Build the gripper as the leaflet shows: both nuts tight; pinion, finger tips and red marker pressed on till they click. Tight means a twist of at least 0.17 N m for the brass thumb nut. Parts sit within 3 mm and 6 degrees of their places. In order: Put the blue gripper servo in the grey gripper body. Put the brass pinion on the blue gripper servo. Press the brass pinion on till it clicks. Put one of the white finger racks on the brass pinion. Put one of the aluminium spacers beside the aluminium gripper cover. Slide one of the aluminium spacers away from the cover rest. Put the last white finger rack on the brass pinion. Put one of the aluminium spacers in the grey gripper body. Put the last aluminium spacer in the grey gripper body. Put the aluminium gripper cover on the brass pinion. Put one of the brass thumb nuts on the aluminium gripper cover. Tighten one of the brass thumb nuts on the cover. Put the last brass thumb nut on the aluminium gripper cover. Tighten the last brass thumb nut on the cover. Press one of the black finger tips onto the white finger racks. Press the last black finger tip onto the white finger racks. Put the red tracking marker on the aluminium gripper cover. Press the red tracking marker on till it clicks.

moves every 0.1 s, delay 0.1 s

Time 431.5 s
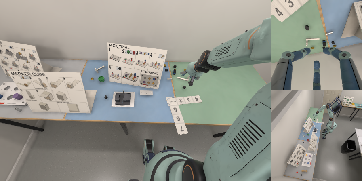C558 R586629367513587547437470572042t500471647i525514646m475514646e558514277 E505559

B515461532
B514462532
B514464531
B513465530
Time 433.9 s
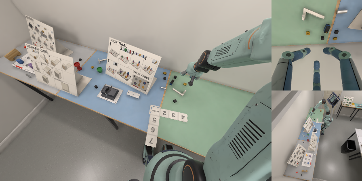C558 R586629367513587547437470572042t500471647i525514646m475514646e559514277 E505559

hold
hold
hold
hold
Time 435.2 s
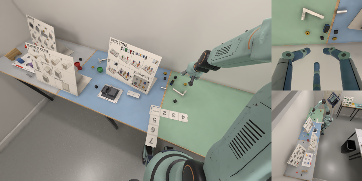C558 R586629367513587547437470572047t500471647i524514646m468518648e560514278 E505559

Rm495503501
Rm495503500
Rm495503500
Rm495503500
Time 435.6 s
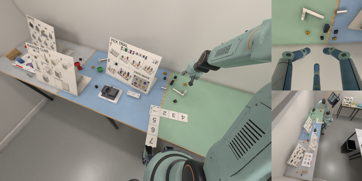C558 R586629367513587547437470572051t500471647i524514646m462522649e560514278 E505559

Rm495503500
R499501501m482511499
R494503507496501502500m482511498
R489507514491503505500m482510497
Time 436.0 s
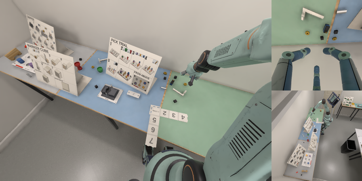C558 R586629367513587547437471572060t500471647i524514646m450529649e560514278 E505559

R484512520486505507500m483510495
R483517522483506508500m487508496
R483525521481508508500m490506497
R486532518480510507500m493504498
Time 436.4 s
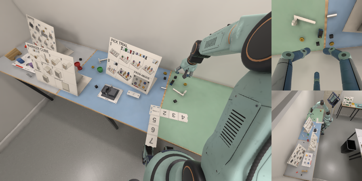C558 R579635375506596526446481582075t500471647i524514646m431540644e560522289 E505559

R490538513482510506500m494503499
R494541508486509504500m494503498
R497535503492506502500m494503498
R499525500m494503498
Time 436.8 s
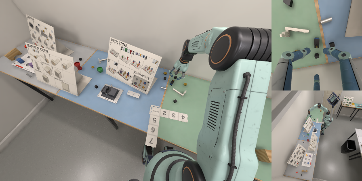C558 R575652379501600501459499591081t500471647i524514646m423544642e561539306 E505559

R500513500m495503498
R500504500500500500500m496502498
R500500500
hold
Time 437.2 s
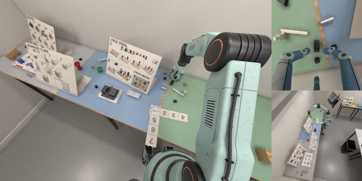C558 R575657380500600500460501592086t500471647i524514646m417548640e562544310 E505559

hold
hold
R501511501501500501500
R501523501
R501526501
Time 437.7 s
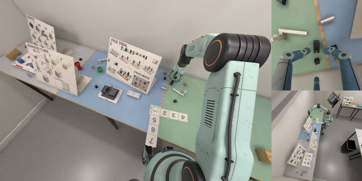C558 R575660380500600500460499592086t500471647i524514646m416548639e562545310 E505559

R501522501500499500500
R500513500
hold
hold
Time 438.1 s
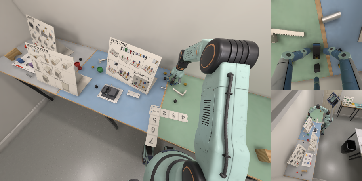C558 R575667380500600500459499591086t500471647i524514646m416548639e563551313 E505559

hold
Rt500510500i491495501
Rt500511500
Ri492495500
hold
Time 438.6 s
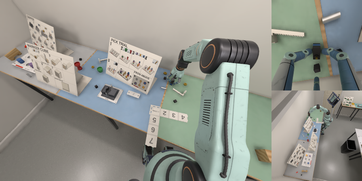C558 R575667380500600500459499591077t500479647i519511648m416548639e563550313 E505559

Rt500503499i496497498
Rt500504499i495496498
Rt500505498i494495497
Rt500506498i493493496
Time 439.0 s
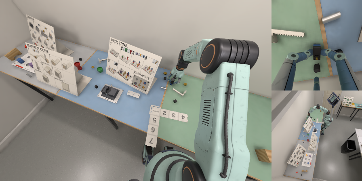C558 R575667380500600500459499591073t500482647i516510647m416548639e563550313 E505559

Rt500507497i493492495
Ri493491495
hold
hold
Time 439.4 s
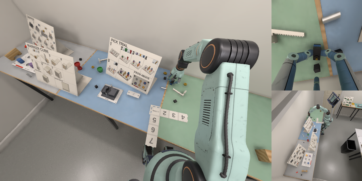C558 R575667380500600500459499591072t500482647i515510646m416548639e563551313 E505559

R499487499501501500500
R497473497502503500500
R490460492508506499500
R481455485515508499500
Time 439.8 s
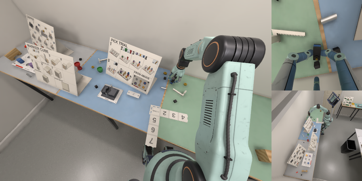C558 R574662379500600502461498592072t500483647i515510646m416548639e562546311 E505559

R472455479521509500500
R467460475522511501500
R461464473520512504500
R456468472516512507500
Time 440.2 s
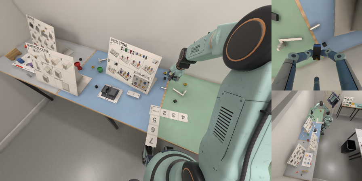C558 R564643372502595530474472592072t500483647i515510646m416548639e555523292 E505559

R453473474509513510500
R449477475503513512500
R446481477500513513500
R444485479499514514500
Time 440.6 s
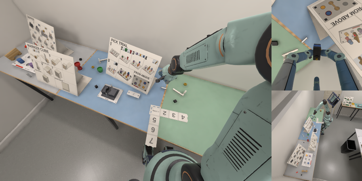C558 R543631361498589545497455589072t500483647i515510646m416548639e549511274 E505559

R442489481498514515500
R440493484498514515500
R439497487497514515500
R438501489495513515500
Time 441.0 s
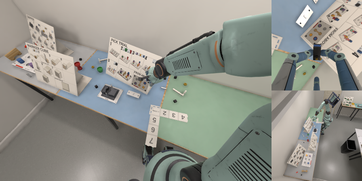C558 R518625353488588546525458587072t500483647i515510646m416548639e545508266 E505559

R439504492494513514500
R437507494494513514500
R438512497493513512500
R439515501491513510500
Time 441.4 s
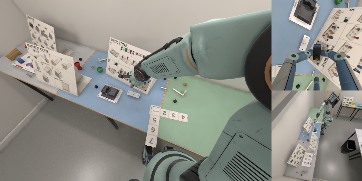C558 R492626349479588543550472582072t500483647i515510646m416548639e537510269 E505559

R440519504486512504500
R443521506480511498500
R447524507478510493500
R452526508478509490500
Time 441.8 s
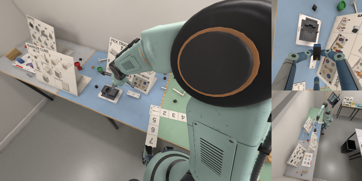C558 R467633350481594529566491574072t500483647i515510646m416548639e522520281 E505559

R459532507481508489500
R466536506486507491500
R480533504492505495500
R493527502497503498500
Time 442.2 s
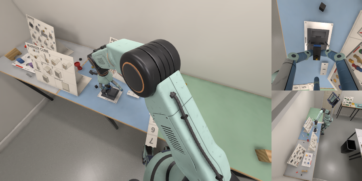C558 R449647352498600502575500567072t500483647i515510646m416548639e503544295 E505559

R499515501
hold
R500500500501500501500
hold
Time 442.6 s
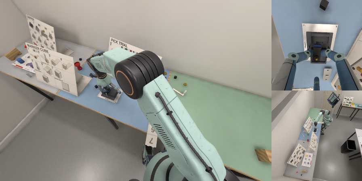C558 R447654353500600499576500564072t500483647i515510646m416548639e499551298 E505559

hold
hold
hold
R500501504499499501500
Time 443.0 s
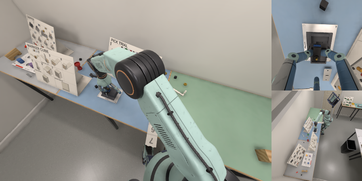C558 R447654353499600500576501564072t500483647i515510646m416548639e500550297 E505559

R500502508498499502500
R500502507
R500501503499500501500
R500500500
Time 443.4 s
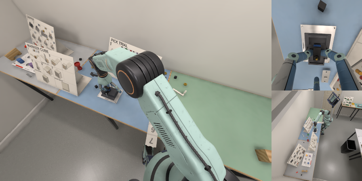C558 R447655355498600498576503565072t500483647i515510646m416548639e500552299 E505559

hold
hold
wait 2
R500501500501500499500
R500502500502501499500
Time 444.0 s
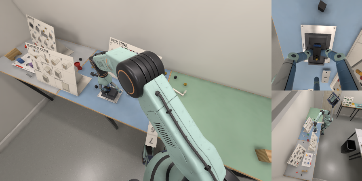C558 R447655355497600498576504565072t500483647i515510646m416548639e500552299 E505559

R500503499
R500502500
R500503500
R500504500
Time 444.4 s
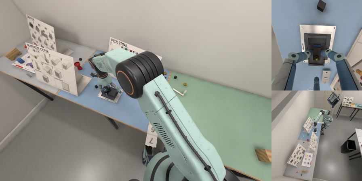C558 R447656355498600499576502564072t500483647i515510646m416548639e500552299 E505559

R500504500
R500503500
hold
hold
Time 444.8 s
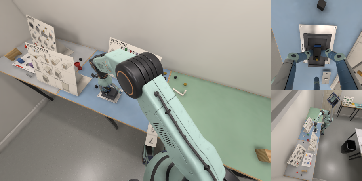C558 R447657355498600499576502564071t500483646i514510646m416548639e499553299 E505559

hold
R500507500
R500514500
R499517501t500500501i502497501
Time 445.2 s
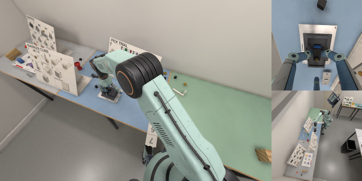C558 R447659355498600499576502565071t500483646i513511646m416548639e499553300 E505559

R499516500t500499501i504495502
R500512500i505493502
Rt500502499i505491501
Rt500504498i506490500
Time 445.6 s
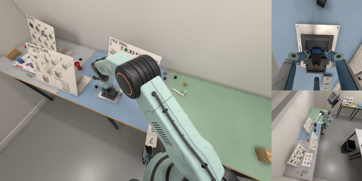C558 R447664355498600499577502564073t500481648i515510647m416548639e498556301 E505559

Rt500505497i506490499
Rt500494498i511496500
Rt500489498i514498500
Rt500488499i513499500
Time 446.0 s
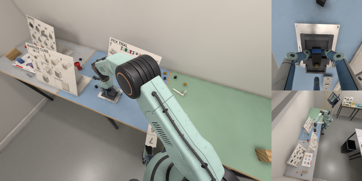C558 R448664355498600500577502564074t500479646i516508647m416548639e498556301 E505559

Rt500492501i514501501
Rt500500502i517503502
Rt500503502i519505504
Rt500504501i516504504
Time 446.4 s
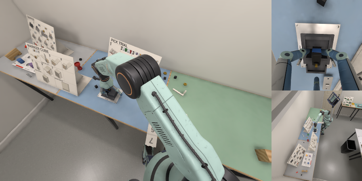C558 R448664355498600499577502564083t500470647i519511646m416548639e498556301 E505559

Ri514503504
Ri511501503
Rt500501500i504496502
R498500500i499492501
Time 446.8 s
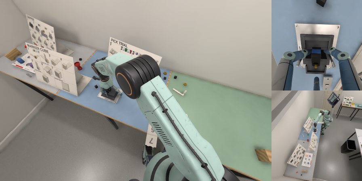C558 R447664355498600499577502564086t500474647i526516650m416548639e498556301 E505559

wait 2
R498494499
R498487499
R498483499
R499485499
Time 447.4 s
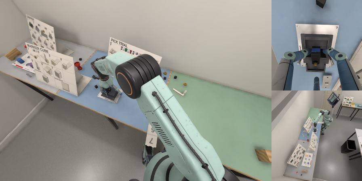C558 R447661355498600499577502564083t500474647i522513650m416548639e499555300 E505559

R499491500i501496501
hold
Rt500501500
hold
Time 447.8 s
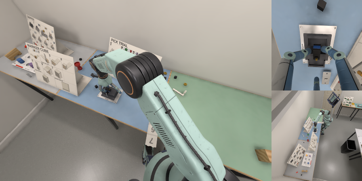C558 R447657355498600499576502564082t500474647i524507651m416548639e499553299 E505559

Rt500497500i506506499
Ri505508499
Rt500498499i504508498
Ri499504498
Ri497501497
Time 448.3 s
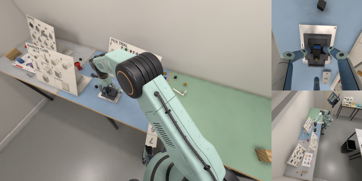C558 R447657355498600499576502564088t500472647i528514650m416548639e499553299 E505559

Ri497499497
hold
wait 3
R501501499501500503500
R502501499503501506500
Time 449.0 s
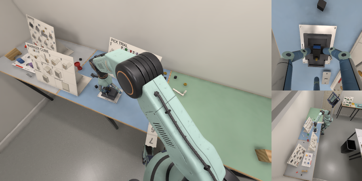C558 R447658355497600499576502565086t500472646i524514646m416548639e499553299 E505559

R503501499504501508500
R503501499504501509500
R503501499504502509500
R503501499504502509500
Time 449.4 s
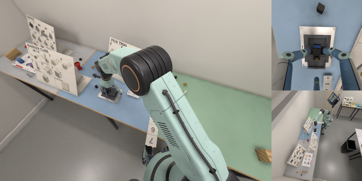C558 R448658354486599505577508564086t500472646i524514646m416548639e503547298 E505559

R502501499503501508500
R501502499503501507500
R501501500
R501500500500500502500
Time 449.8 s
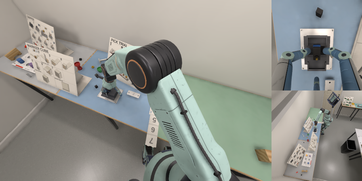C558 R448659354475596510577513562086t500472646i524514646m416548639e507543297 E505559

hold
R500500500500500500500
hold
hold
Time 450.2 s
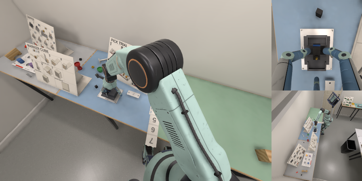C558 R448659354474596510577514563086t500472646i524514646m416548639e508543297 E505559

Rt500509501i491495501
Rt500511501
Rt500509500i492495500
hold
Rt500503499i496498499
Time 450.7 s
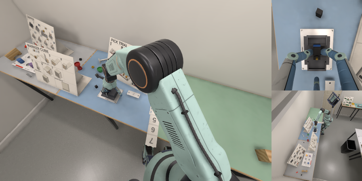C558 R448659354474596510577514563074t500481647i517510647m416548639e507543297 E505559

Rt500504498i494496498
Rt500505497i492495497
Rt500506497i492494496
Rt500506497i491493495
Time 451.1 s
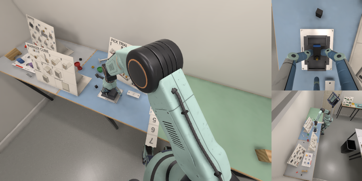C558 R448659354474596510577514563073t500482647i516510647m416548639e507543297 E505559

Ri491492494
hold
hold
R499499500499500497500
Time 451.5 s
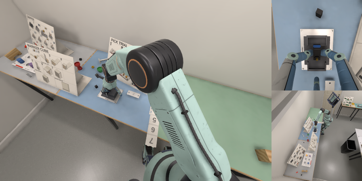C558 R448659354474596510577514563072t500482646i515510647m416548639e507543297 E505559

R498498501497500494500
R498497501497500492500
R498496501497500491500
R498495501496500490500
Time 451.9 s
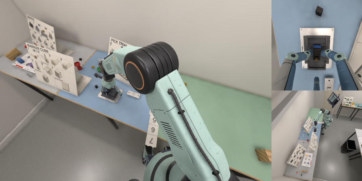C558 R448658354481598507578510562072t500482646i514510646m416548639e505545298 E505559

R499497501496500490500
R499498501
hold
hold
